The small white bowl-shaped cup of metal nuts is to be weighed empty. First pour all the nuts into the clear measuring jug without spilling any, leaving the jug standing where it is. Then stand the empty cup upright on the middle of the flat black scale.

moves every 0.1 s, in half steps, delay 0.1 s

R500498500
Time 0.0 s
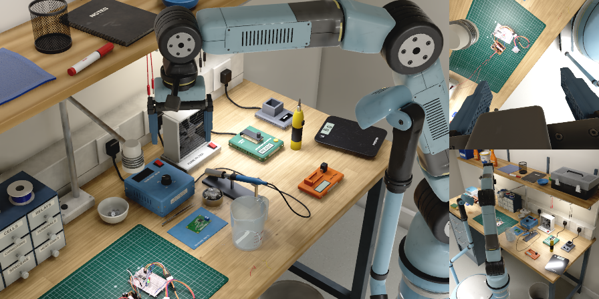C537 R480713544500600500600500509094e588666564

R505504509
R512514521
R519528545502496500500
R521542565502490500500
R519552579506482501500
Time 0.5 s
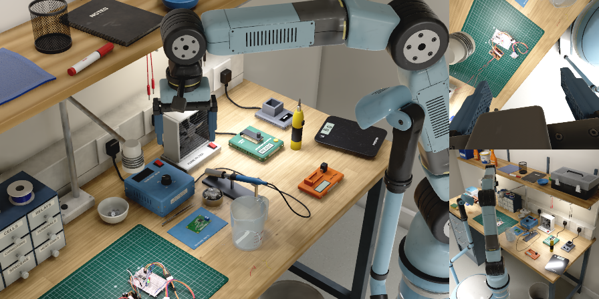C537 R482718551500600501599500511094e591664565

R510558586512474501500
R500562585514470504500
R490566583514468504500
R481568580515468506500
R473570575515468508500
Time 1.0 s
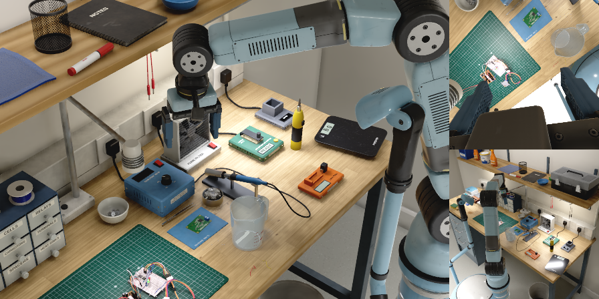C537 R483735573496599510593500536094e596663570

R464572570515468508500
R456574565515468508500
R449574556513468510500
R444574550513468510500
R437574541511468511500
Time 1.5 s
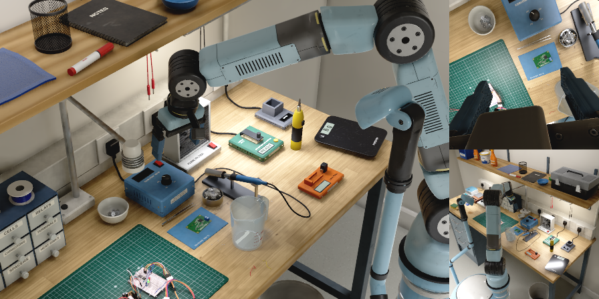C537 R472756591484597520578500562094e588665574

R430574534511468511500e443526507
R427574526511468513500
R423574517511468513500
R424572515509470513500
R420570509508470515500
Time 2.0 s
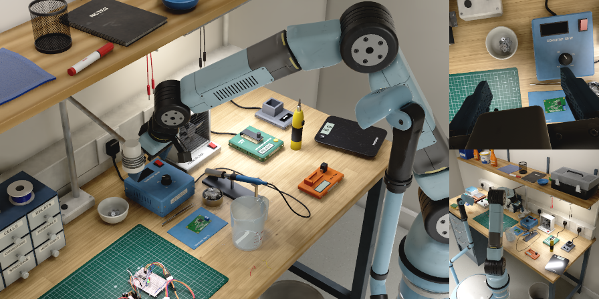C537 R453776599468592522556500583094e573673577

R423568501507476513500
R428568496505486509500
R442558495501494506500
R460540497
R480522498
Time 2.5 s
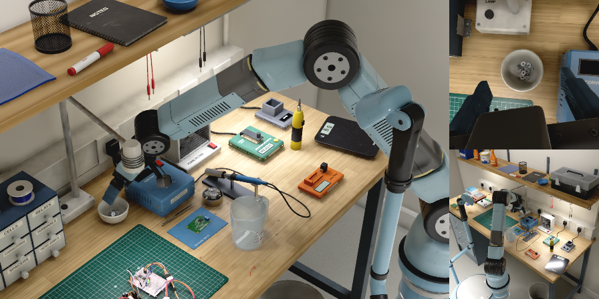C537 R435794600458588520543500590094e556685580

R492508497500500500500
hold
hold
hold
hold
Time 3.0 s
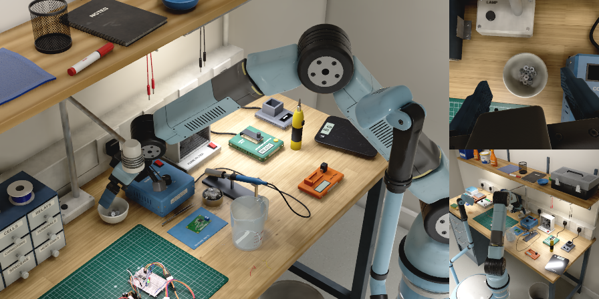C537 R433796600458588520543500590094e553687580

hold
R502496498
hold
R500496500
hold
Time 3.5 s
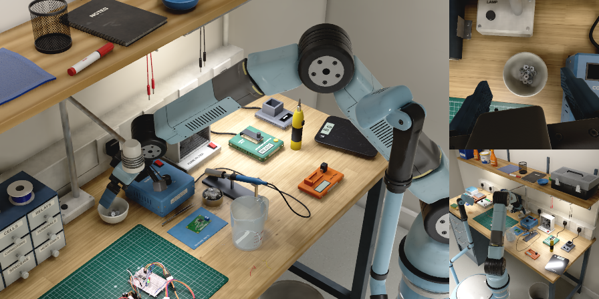C537 R434796600458588520543500590094e554687580

hold
R496510500
R490526499
R486546500
R483556504
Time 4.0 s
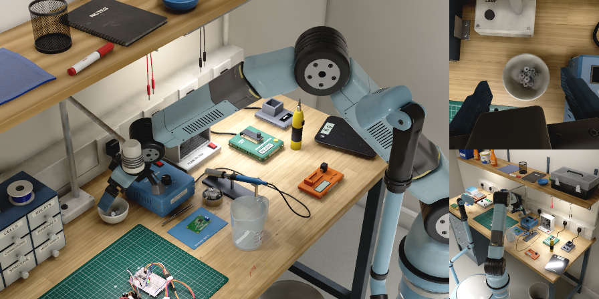C537 R432800600458588520543500590094e552688580

R483556506
R487546505
R492532503
R494522503
R498510502
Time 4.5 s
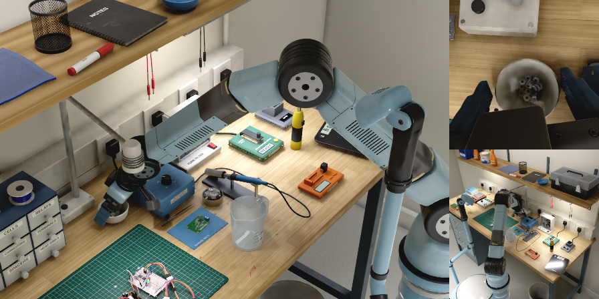C537 R429813601458588520543500590094e544696580

R500504500
hold
R500498500500500500493
hold
hold
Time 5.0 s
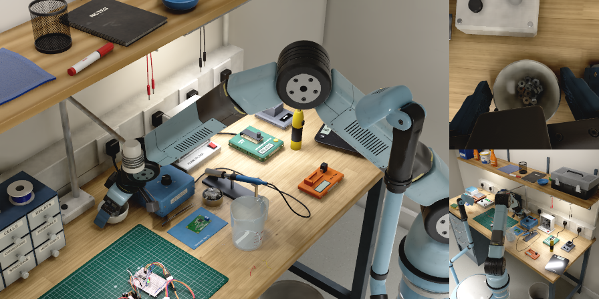C537 R428814601458588520543500590092e543697580

R500498498500500500493
hold
R500498500500500500493
hold
R500498500500500500493
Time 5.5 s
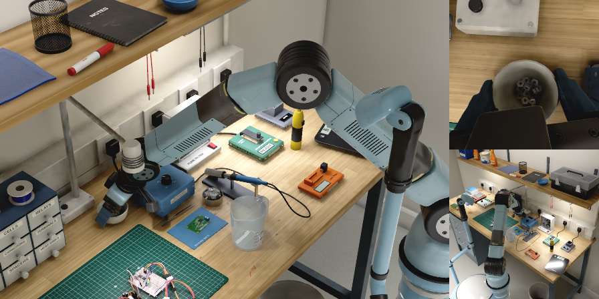C537 R428814601458588520543500590080e543697580

hold
hold
R502476498
R506452499
R514424502
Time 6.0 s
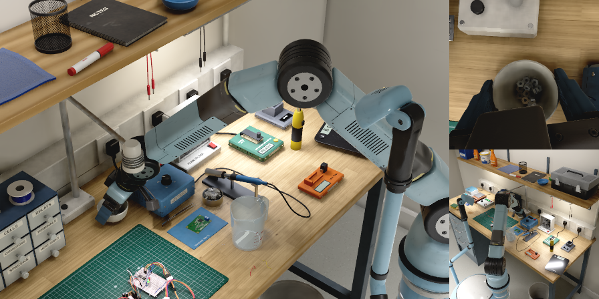C537 R429811601458588520543500590079e544696580

R521406507
R535396510500506500500
R547402514500514500500
R557418515500526500500
R559438513500534498500
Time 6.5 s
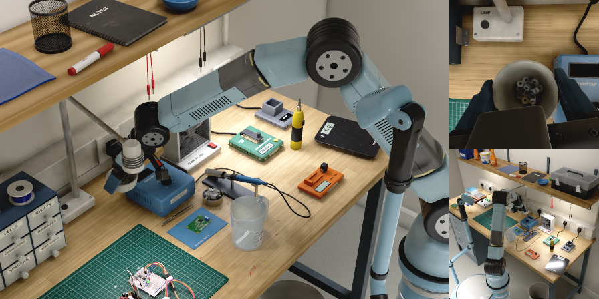C537 R438787604459588523550501587079e557684580

R559456509500538498500
R560468505502540500500
R562476501502540500500
R563480495500538500500
R565486494496538498500
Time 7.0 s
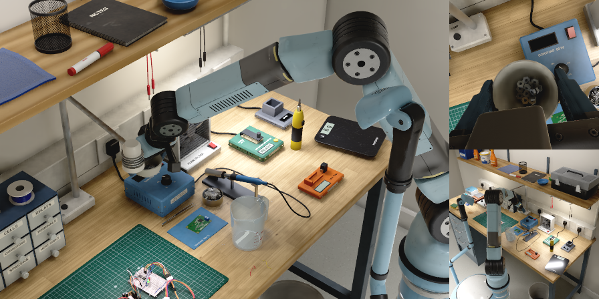C537 R454778606470588536577500564079e569675570

R566490488495538495500
R564496483491536493500
R563498479485534490500
R561500479481532492500
R557500476477530493500
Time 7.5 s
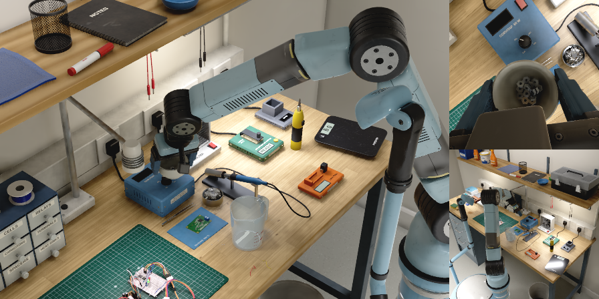C537 R471776602486593535594500535079e576671566

R555502474477530493500
R553504474477530493500
R554502470476530495500
R552504472476532497500
R550504472478532499500
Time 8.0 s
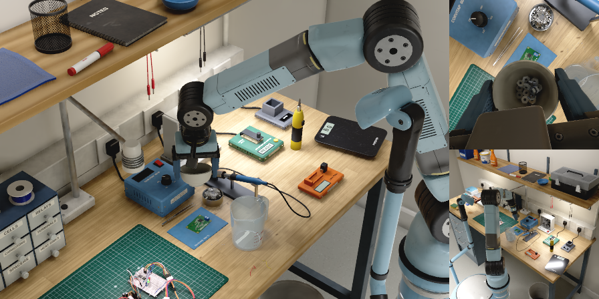C537 R486778594498599517600500508079e583668569

R548506471478530499500
R548506471476530501500
R546506471475530503500
R541506473477530505500
R539506472479530506500
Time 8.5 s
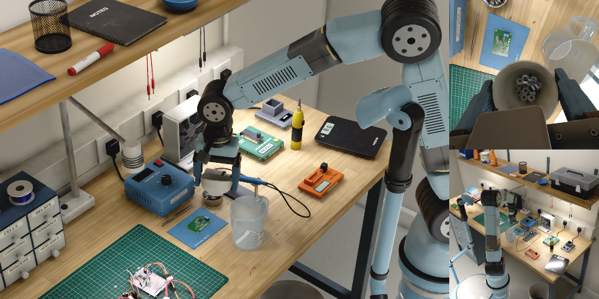C537 R499780587499600495598500479079e592664571

R537506476479532506500
R535504476477530507500
R533504478477530509500
R533506480479528512500
R529506479476524513500
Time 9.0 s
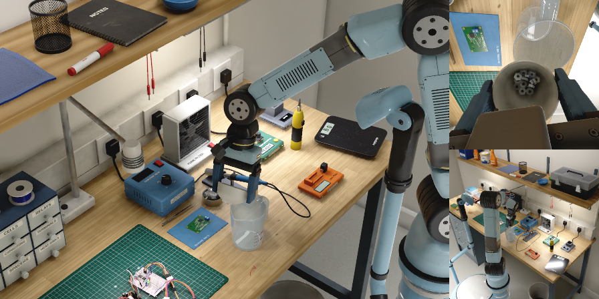C537 R508782580487597477588500452079e602661574

R526504481476518515500
R520502486480510512500
R513500491487504509500
R504498496493502505500
hold
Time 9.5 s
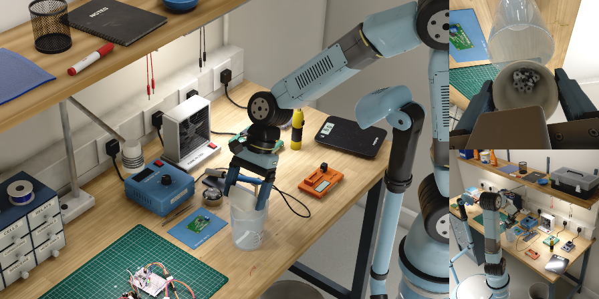C537 R513783577474589464581500442079e610659575

R500498498
hold
hold
hold
R500498498494500503500
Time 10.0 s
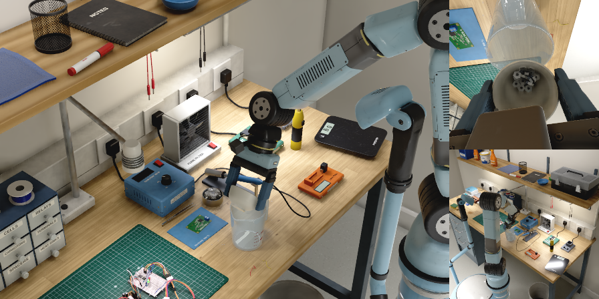C537 R513783576473589463581500442079e611659575

R498498498487500509500
R498498498478500514500
R498496496474500519500
R497494494469500523500
R497494494469500523500
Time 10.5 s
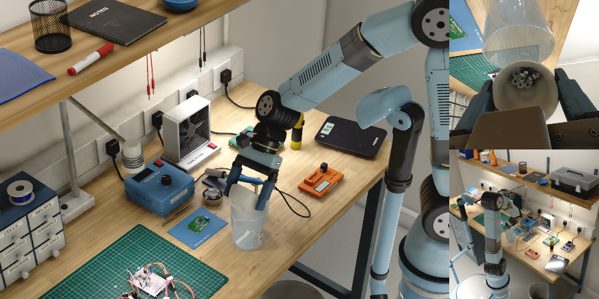C537 R513783576464578449581500442079e609659578

R496494498469500523500
R498492498469500523500
R500490500469500521500e459512519
R502492500472500519500
R502492500474500519500
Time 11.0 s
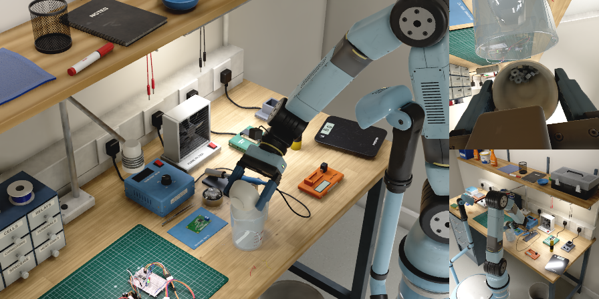C537 R512782575450552431581500441079e601662583

R502494502476500517500
R502494502478500516500
R502494502478500516500
R504494504478500516500
R504496502478500516500
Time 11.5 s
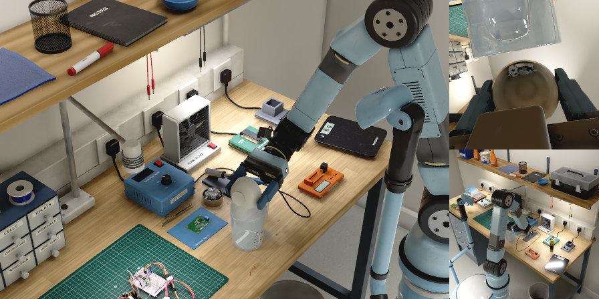C537 R513781576444527422581500441079e590666590

R504496502478500516500
R502496502478498516500
R502496504478498516500
R502498502480500516500
R504498502482500512500
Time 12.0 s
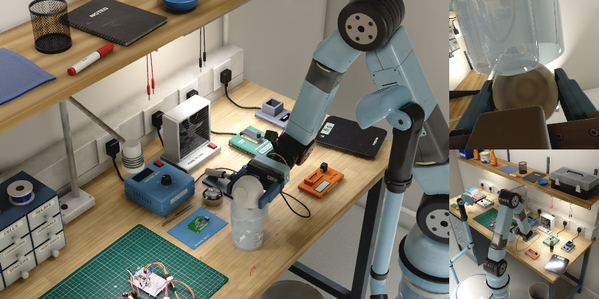C537 R514780577442503419581500442079e579673599

R502498500487500509500e470522517
R502496502493500505500e481512506
R500498500
hold
hold
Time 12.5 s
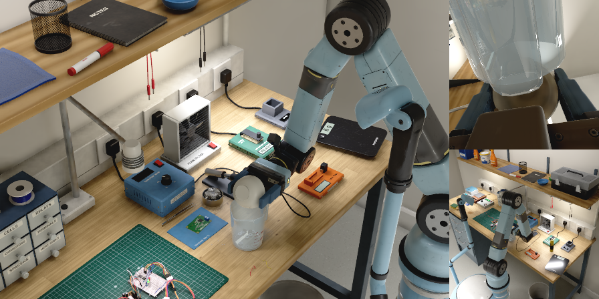C537 R514780578442493419581500442079e573678603

hold
hold
R500498498
R500498496
hold
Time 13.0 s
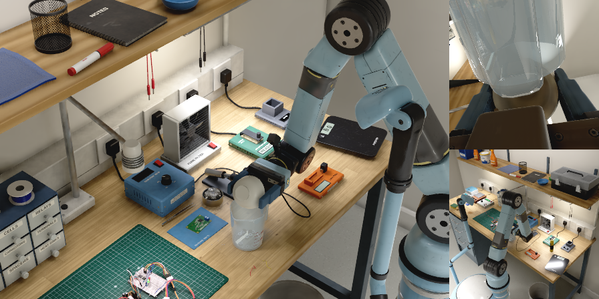C537 R514780577442493419581500442079e573678603

hold
hold
R505496507504500496500
R514494518511500491500
R523492529520500486500
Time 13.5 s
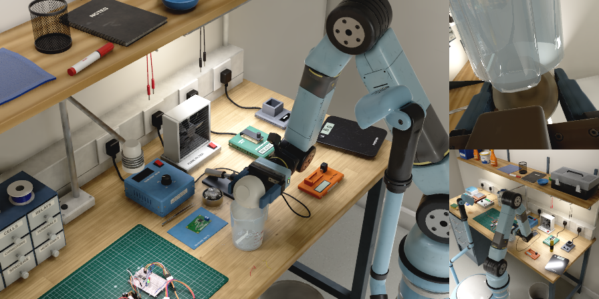C537 R515780578442496419581500442079e574677603

R528494536526500481500
R533492542529500479500
R535492546531500479500
R537494549531500479500
R538494551531500477500
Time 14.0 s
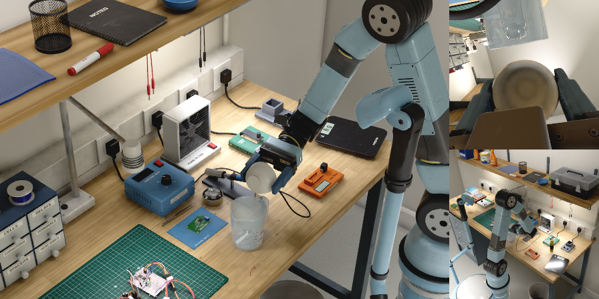C537 R523779589444526422581500442079e591667596

R542494553531500477500
R544494555531500477500
R544496557531500477500
R545498560531500477500
R547500562533500478500
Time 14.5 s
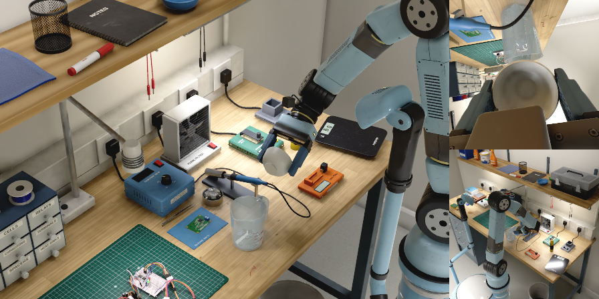C537 R535778604452557434581500441079e609660589

R549500564533500480500
R553502565531500479500
R554506569531500477500
R554508569531498477500
R554510571531498477500
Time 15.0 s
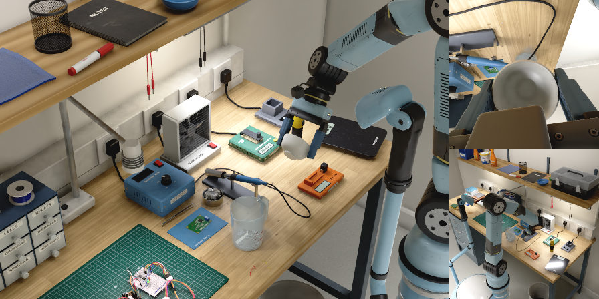C537 R549779622466582454581501441079e620658584

R556510573531500477500
R558512573531500477500
R562516576531500477500
R562520576531500477500
R561522578531500477500
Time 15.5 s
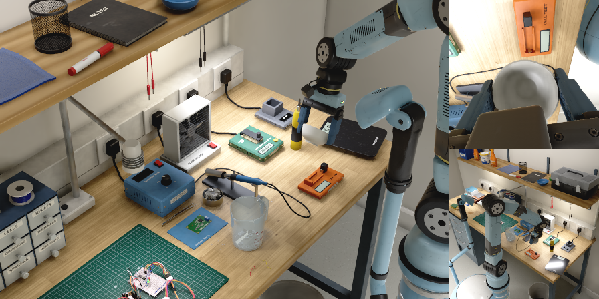C537 R564783642484597479581501442079e624657583

R561522578531500475500
R564524576531500475500
R564526576531500477500
R562526574531500477500
R560528571531500477500e460508515
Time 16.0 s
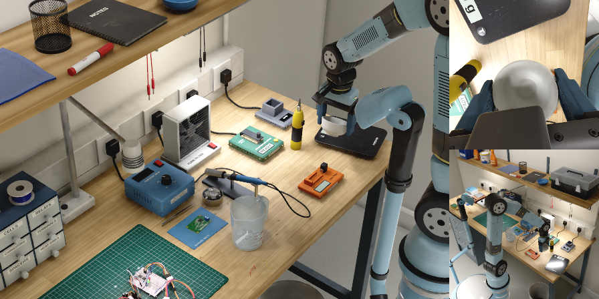C537 R581790664505600507581500441079e621658586

R558528569531500477500
R556530569531500477500
R558534569529500479500
R555538565526498481500
R543534549518500486500
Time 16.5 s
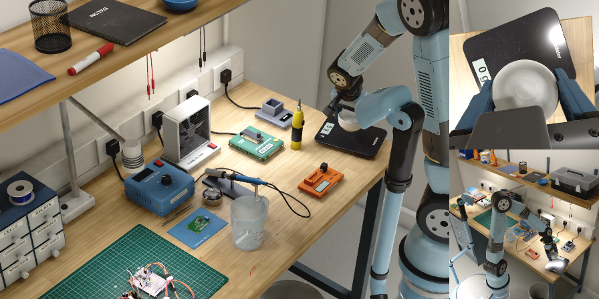C537 R597798683523592533581501441079e608661591

R527526529
R513516512
hold
hold
hold
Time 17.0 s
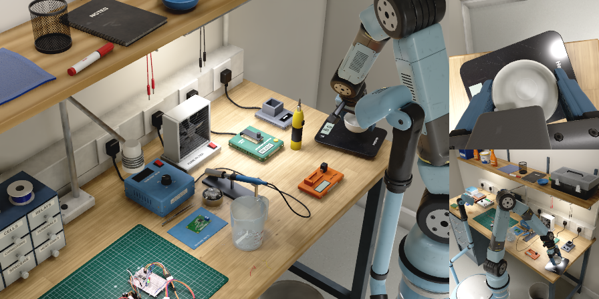C537 R602803688527588538581500441079e597665597

R500514498
R500528498
R500530500
R500520498
R500508498
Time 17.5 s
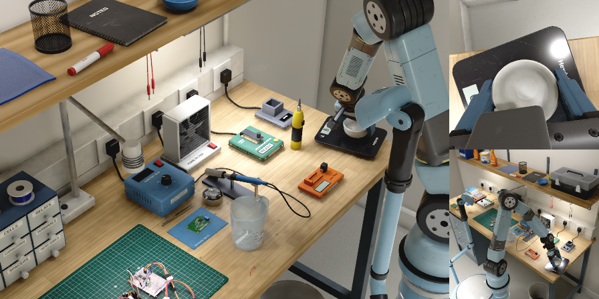C537 R602809689527588538581500441079e592667599

R500500498
hold
hold
R500498500500500500515
hold
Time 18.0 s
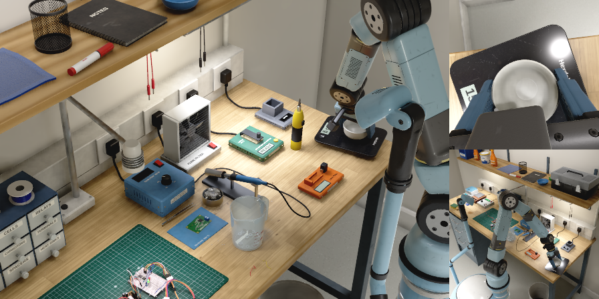C537 R602809688527589538581500441079e591668600

hold
R500498498
hold
hold
R498488496
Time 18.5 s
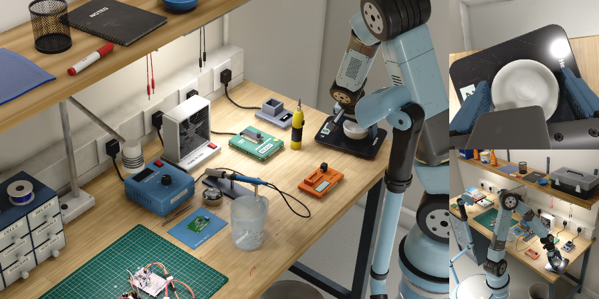C537 R602810688527589538581500441094e591668600

R493468489
R486444480
R478422467
R471410456
R466410450
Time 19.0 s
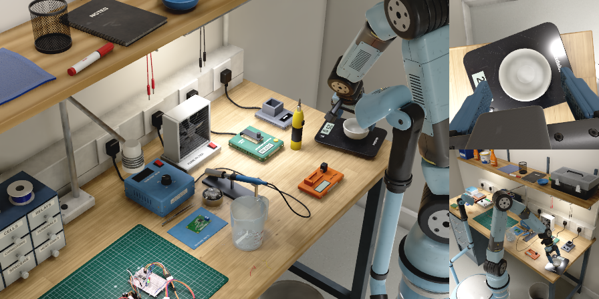C537 R598797683527589538581500441094e601663592

R469424456
R476446467
R486470480
R493486491
hold
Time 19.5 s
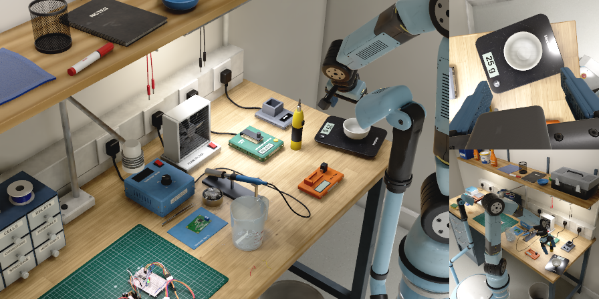C537 R591782674527589538581500441094e622658582

hold
hold
hold
hold
hold
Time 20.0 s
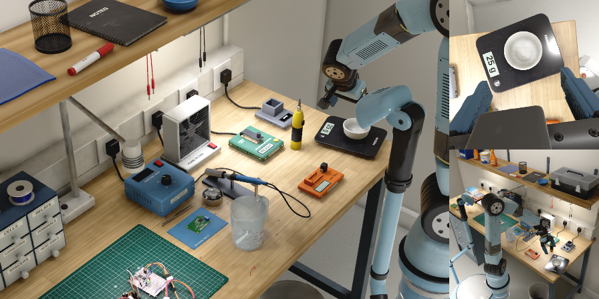C537 R591782674527589538581500441094e622657582

hold
hold
hold
hold
hold
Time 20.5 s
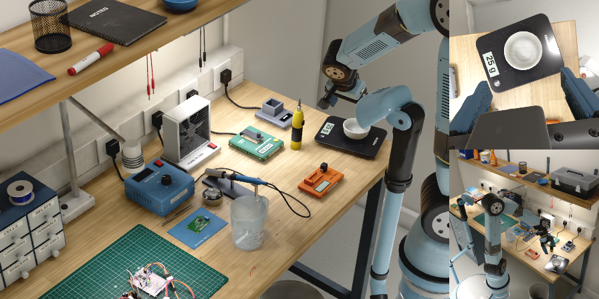C537 R591782674527589538581500441094e622657582

done
